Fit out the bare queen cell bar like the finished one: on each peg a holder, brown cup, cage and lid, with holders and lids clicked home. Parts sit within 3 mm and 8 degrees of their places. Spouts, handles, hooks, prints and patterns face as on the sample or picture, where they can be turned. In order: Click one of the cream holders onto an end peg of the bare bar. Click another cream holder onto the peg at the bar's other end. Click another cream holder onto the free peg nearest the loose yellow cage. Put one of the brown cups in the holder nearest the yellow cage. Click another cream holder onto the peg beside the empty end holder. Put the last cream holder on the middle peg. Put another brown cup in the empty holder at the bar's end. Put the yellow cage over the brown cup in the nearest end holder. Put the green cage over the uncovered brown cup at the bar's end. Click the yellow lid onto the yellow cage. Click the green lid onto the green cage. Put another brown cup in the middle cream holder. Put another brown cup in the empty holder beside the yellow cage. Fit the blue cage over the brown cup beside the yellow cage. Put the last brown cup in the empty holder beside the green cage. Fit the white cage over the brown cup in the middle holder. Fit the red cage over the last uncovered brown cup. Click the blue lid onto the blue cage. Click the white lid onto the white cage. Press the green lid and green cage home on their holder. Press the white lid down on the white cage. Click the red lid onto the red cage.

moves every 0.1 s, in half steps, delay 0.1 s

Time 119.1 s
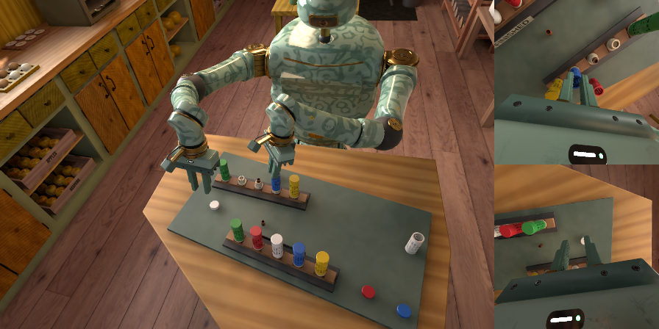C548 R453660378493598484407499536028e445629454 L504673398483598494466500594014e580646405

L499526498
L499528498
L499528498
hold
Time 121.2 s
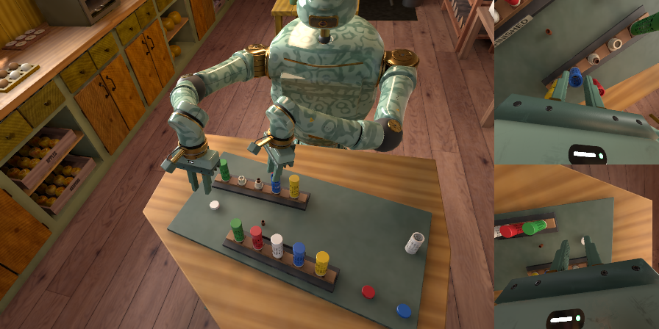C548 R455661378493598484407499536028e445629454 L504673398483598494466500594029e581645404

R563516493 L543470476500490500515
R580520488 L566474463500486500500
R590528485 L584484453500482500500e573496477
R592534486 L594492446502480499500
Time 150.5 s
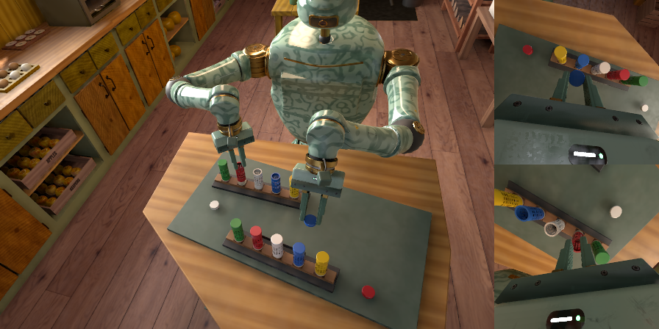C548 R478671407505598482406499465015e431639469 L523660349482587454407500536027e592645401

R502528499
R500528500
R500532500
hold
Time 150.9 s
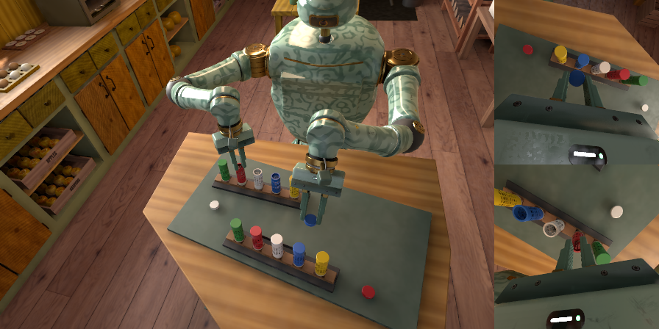C548 R478673407505598482406498465014e431641469 L524660349482587453407500536027e592646401

hold
hold
R500524500
R500530500
R500532500
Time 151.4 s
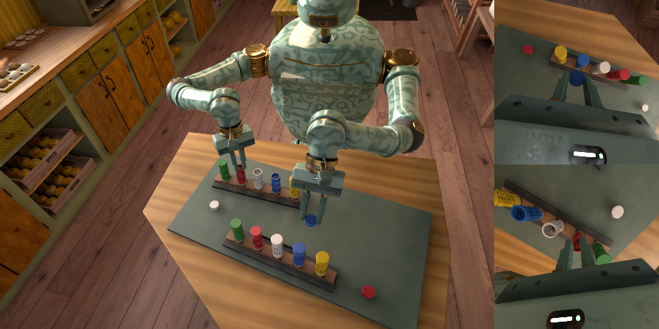C548 R478674407505598482406499465014e431641469 L524660349482587453407500536027e592646401

R500528500
R500528500
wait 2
R500510500
R500496500502500499515
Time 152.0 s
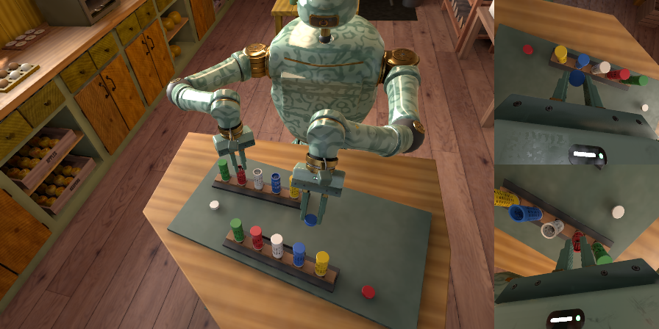C548 R478675407505598481406498465014e430642470 L524660349482587453407500536027e592646401

R502492499
L501496502
hold
L499500503
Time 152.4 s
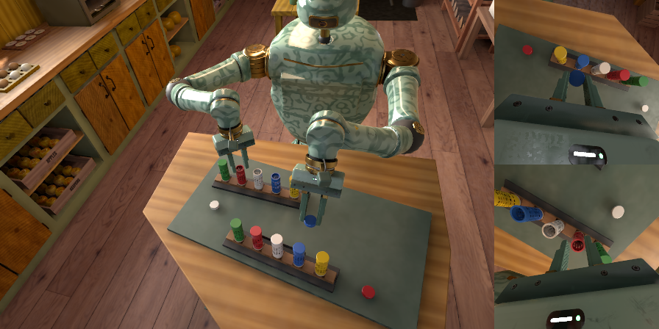C548 R478674407506598482406499465029e431641469 L523660349482587454407500536027e592645401

R498494501 L497502511
R496488501498504501500 L496502526
R490480495498510501500 L489504545
R484478488500516500516 L478508563
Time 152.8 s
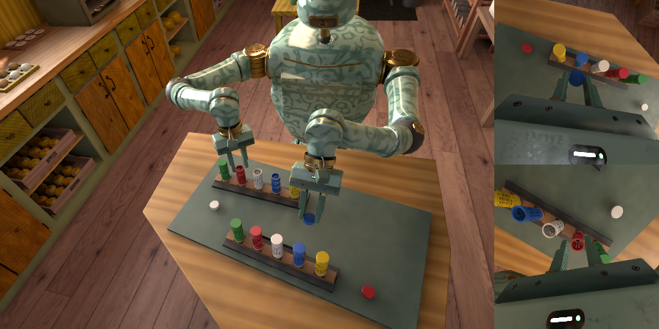C548 R478672407505598481406499467029e431639470 L523661352482587453407500536027e592646400

R473484481500524500500 L470512578
R466492477500530500500 L467514588
R463500474500534500500 L466516594
R463506474501534502500 L465516595
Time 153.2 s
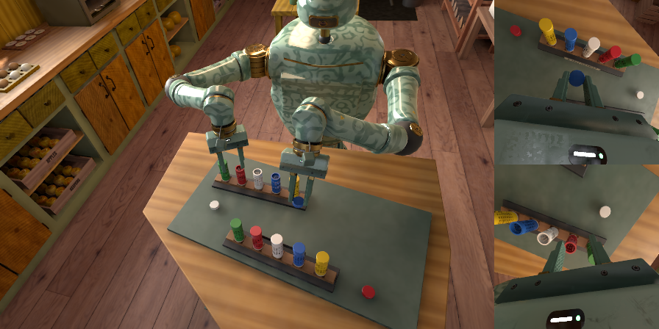C548 R471669402502598481401499485045e431637469 L516663369482586453407500536027e590647401

R461514475501534502500 L464516593
R460520473500536500500 L466516592
R460526473500536500500 L470518585
R462528472500534500500 L473518573
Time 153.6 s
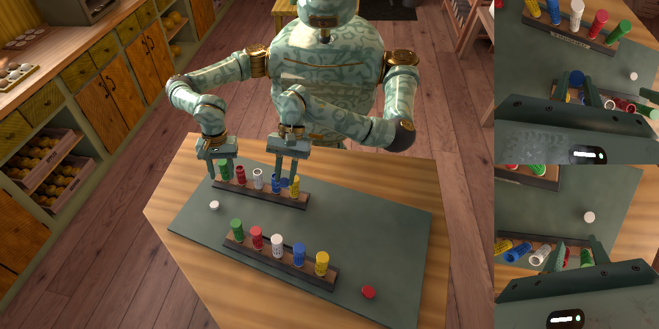C548 R463673396497598482401499511045e432638467 L509667389483587453407501536027e585644403

R465532475500530500500 L481518552
R471536480500526500500 L489516533
R479536488500520500500
R487536493500512500500 L499502504
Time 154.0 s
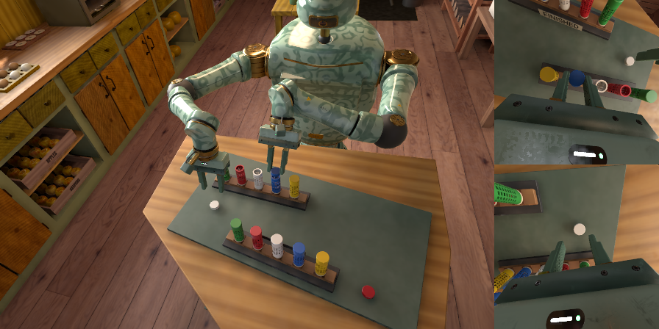C548 R456679392494598484405499530045e433640466 L506670398483587453407501536027e582643404

R495538497
R500538500498502501500
R500534500
R501528502
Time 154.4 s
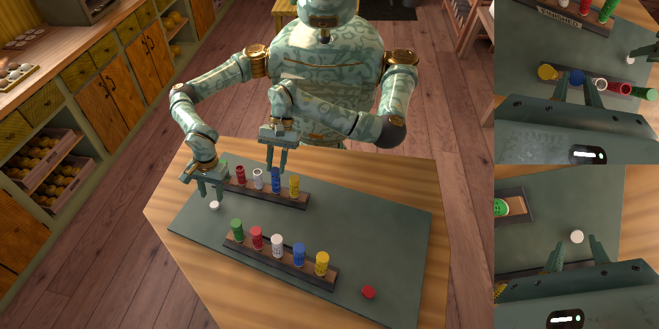C548 R455688391493598484407499535045e433644466 L505671398483587454407500536027e581643404

R501516502
hold
hold
hold
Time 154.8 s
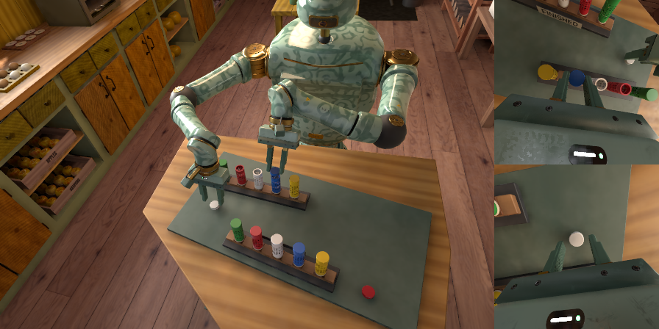C548 R455692391493598484407499536045e433647467 L505671398483587454407500536027e581643404

R500506500 L501508502
R502516499 L501516502
R502520499 L502516499
R500520500 L502514499
R501516502 L501516502
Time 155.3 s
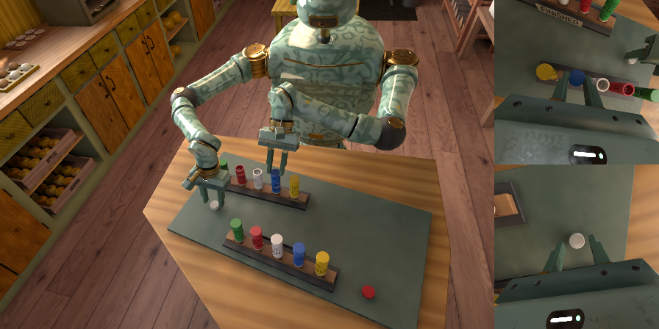C548 R455694390493598484407499536045e433648466 L505673398483587454407501536027e582645404

R501510502 L501518502
R500506500 L500518500
L499524498
L499528498
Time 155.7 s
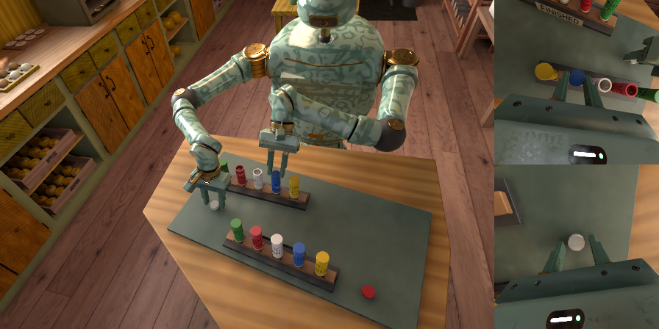C548 R455697391493598483407499536045e433650467 L506675398482586452407501536027e582647404

hold
R499500498 L499520498
L500514500
L500512500
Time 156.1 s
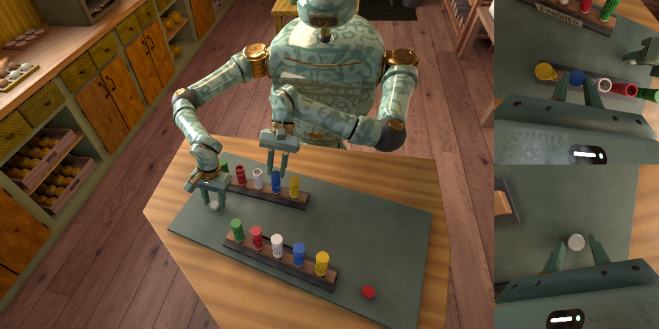C548 R455697391493598483407499536045e433650467 L506675398482586452407500536027e582647404

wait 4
R499500498
hold
hold
hold
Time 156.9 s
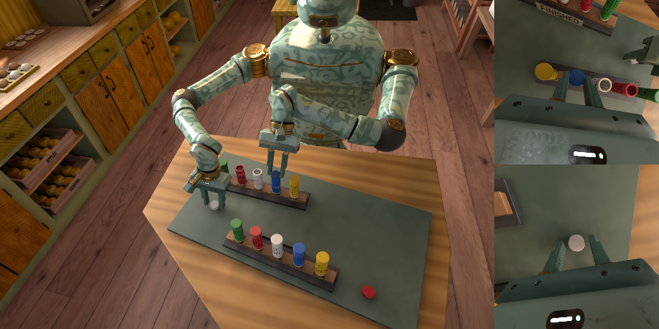C548 R455697390493598483407499536045e433650466 L506675398482586453407501536027e582646404

L500502500
L501494502
R500500500 L499492503
hold
hold
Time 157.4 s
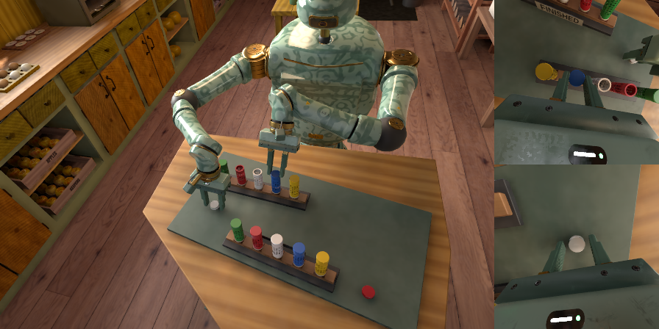C548 R455697390493598484407499536045e433650466 L505674398483587454407500536027e582645404

hold
hold
L501496502
L501492502
L501490502
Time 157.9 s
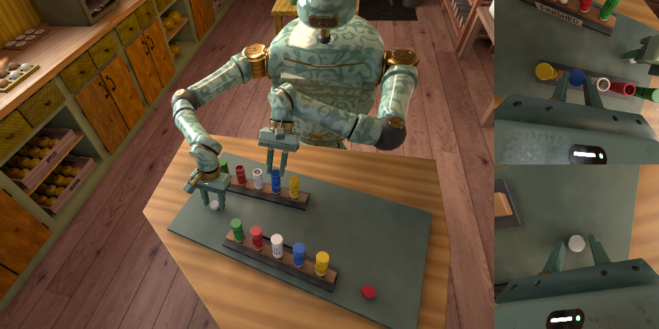C548 R455697390493598484407499536045e433650466 L505673399483587454407501536027e582645404

L501490502
L500490500
L500492500
hold
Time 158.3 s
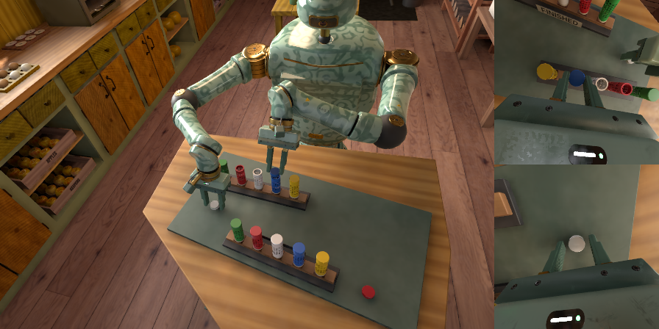C548 R455697390493598484407499536045e433650466 L505671398483587454407501536027e582643404

hold
hold
L503506501e500514500
L503512501498500501500
L502514499
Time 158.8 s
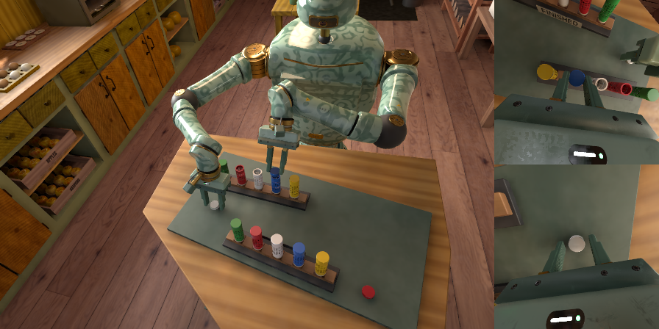C548 R455697390493598484407499536045e433650466 L505672399483587454407501536027e581644404

L500514500
L500514500
L500518500
L499532498
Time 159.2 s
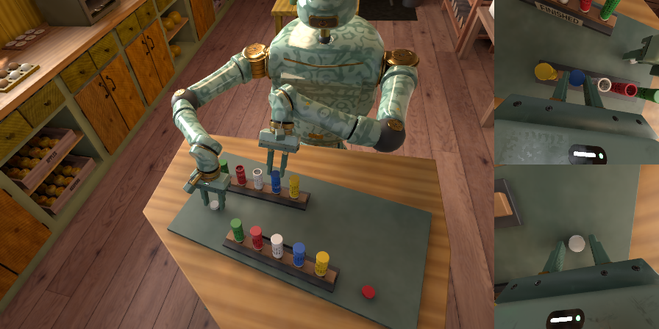C548 R455697390493598484407499536045e433650466 L505675398482586453407501536027e582647404

L499546496
L499552496
L499546496507500496490
L499520498507500496490
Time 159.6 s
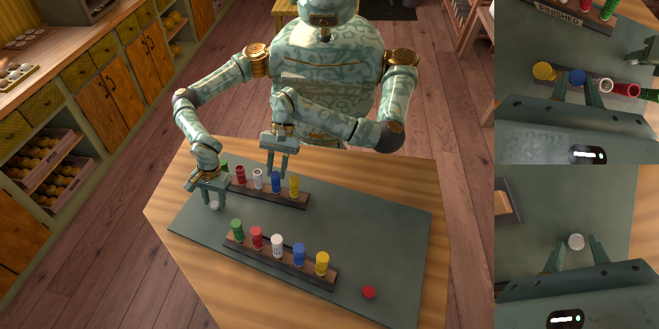C548 R455697391493598483407499536045e433650466 L505677398481585451407500536029e582650404

L500506500505500496490
L500502500
hold
hold
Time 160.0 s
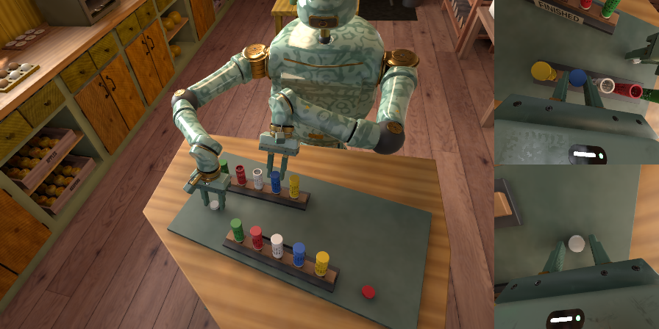C548 R455697390493598484407499536045e433650466 L505678398482586452407501536028e582649404

hold
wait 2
L501500502
L501498502500500500514
hold
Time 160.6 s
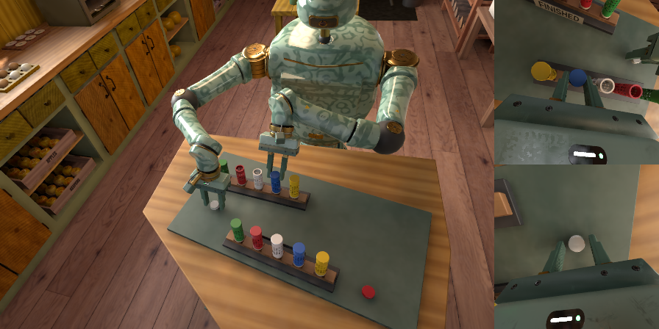C548 R455697390493598484407499536045e433650466 L505678398483586452407501536031e582649404

hold
hold
L502496499
L501476502
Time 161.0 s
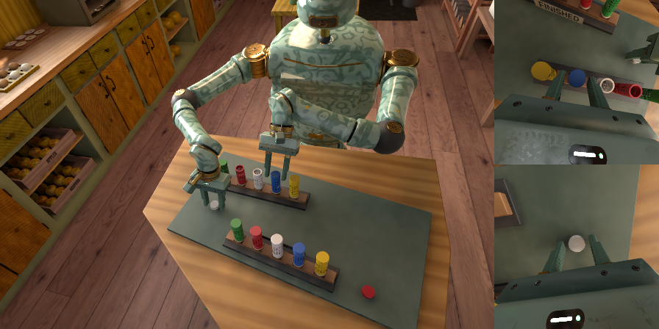C548 R455697390493598484407499536045e433650466 L505677398482586452407501536042e582648404

L500456500
L499460496
L498476492
L498490492
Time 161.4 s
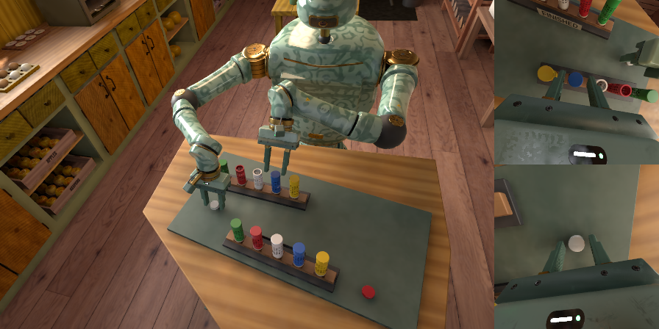C548 R455697390493598484407499536045e433650466 L505671398483586452407501536042e581643404

hold
hold
L501500502500500500465
hold
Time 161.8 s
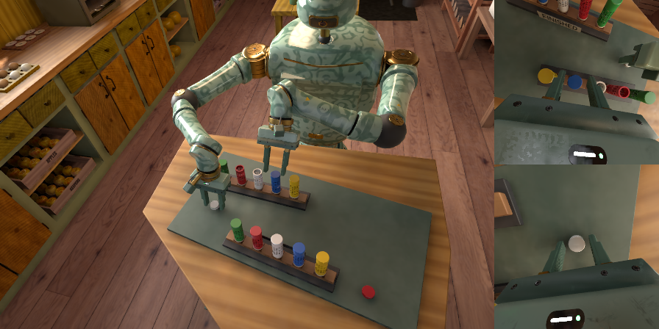C548 R455697390493598484407499536045e433650466 L505670397483586452407501536033e581643404

hold
hold
L503500501
L503506501
L501512502e498518501
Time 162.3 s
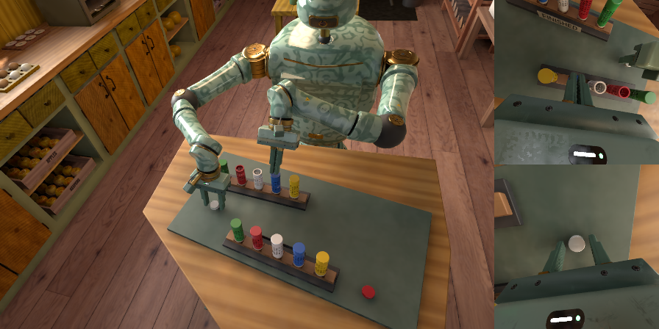C548 R455697390493598484407499536045e433650466 L505670397483586453407501536003e581643404

L500518500
L500520500
L499524498
L499530496
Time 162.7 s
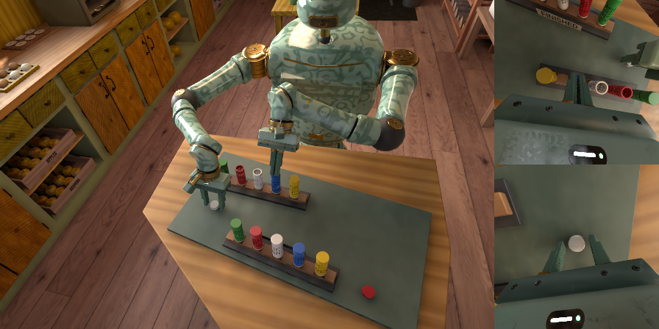C548 R455697391493598483407499536045e433650466 L505672397482586452407500536003e581646404

L499534496
L499532496
L499520498
L502506499
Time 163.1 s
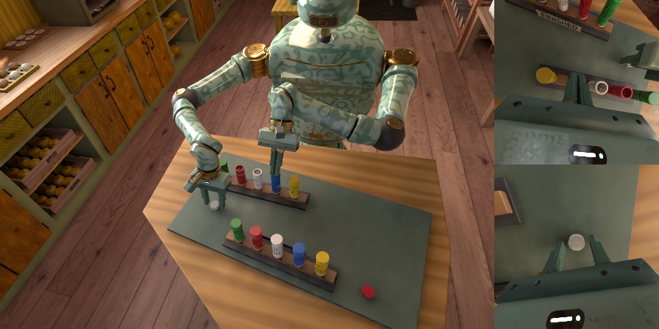C548 R455697391493598483407499536045e433650466 L505672397482585451407500536003e581646404

L502504499
hold
L500504500
hold
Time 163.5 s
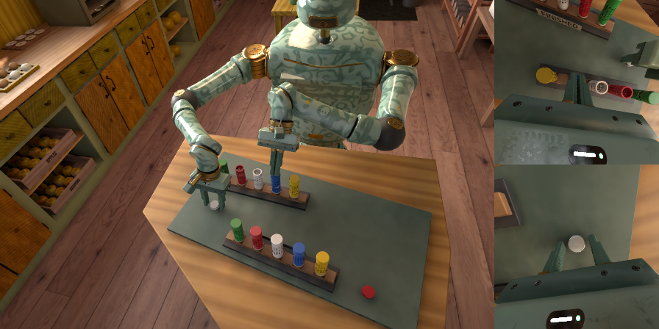C548 R455697390493598484407499536045e433650466 L505672397482586452407501536003e581645404

L500502500
L500498500
L500494500500500500538
L502492499
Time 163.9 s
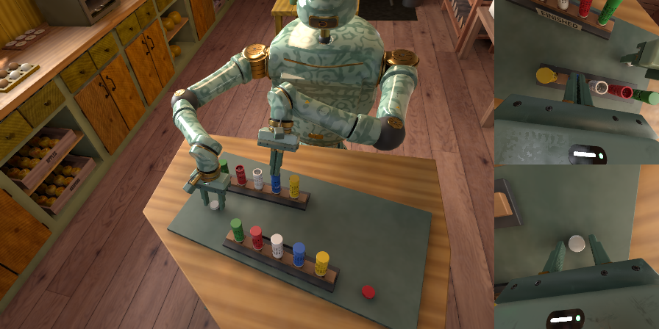C548 R455697390493598484407499536045e433650466 L505672397483586453407501536003e581645404

hold
hold
L501502502
L502510508
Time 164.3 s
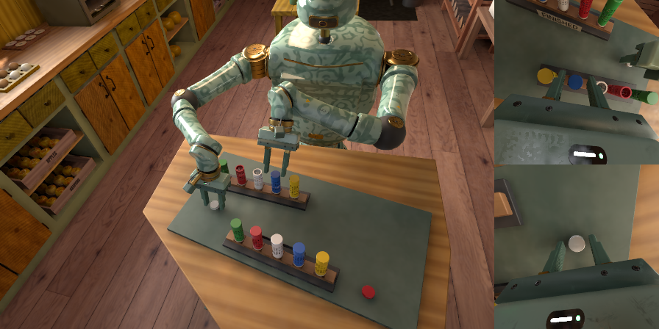C548 R455697390493598484407499536045e433650466 L505671397482586452407501536041e581644404

L504518511
L505518509
L501514504
hold
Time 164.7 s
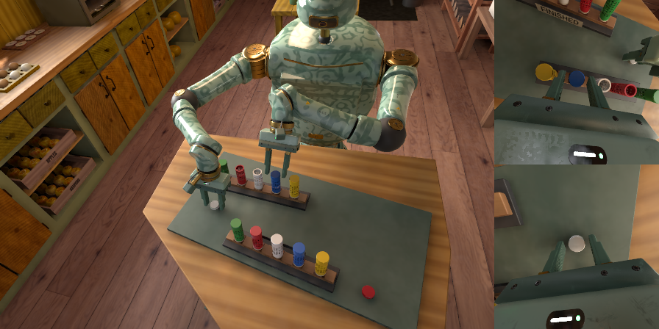C548 R455697390493598484407499536045e433650466 L505675398482586452407501536041e582646404

L501502502
hold
L501500502500500500480
hold
hold
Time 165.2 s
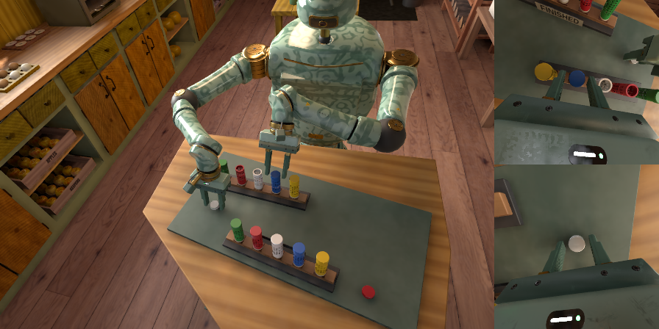C548 R455697390493598484407499536045e433650466 L505675398482586452407501536029e582647404

hold
hold
L500498500500500500492
hold
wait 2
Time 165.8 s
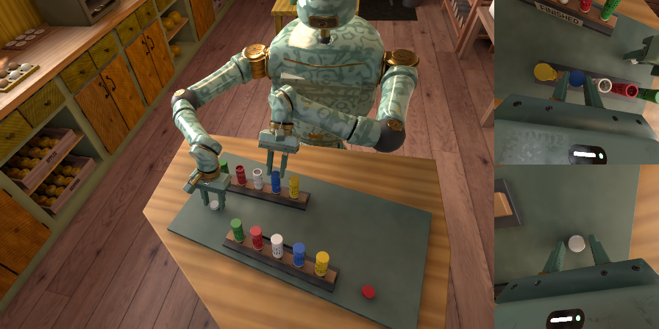C548 R455697390493598484407499536045e433650466 L505675398483586452407501536028e582646404

L503496501
L503494501
L501494502
L500496500
hold
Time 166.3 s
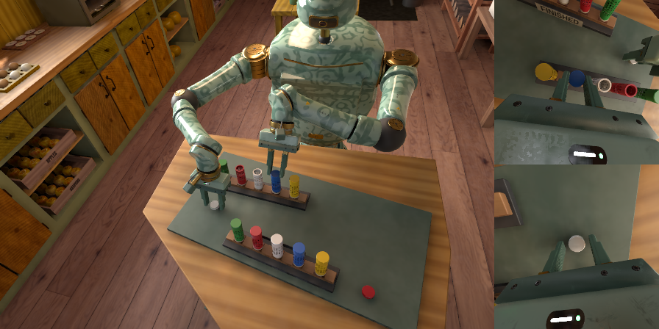C548 R455697390493598484407499536045e433650466 L505674398483586452407501536028e582646404

hold
L501504502
L501510502
hold
hold
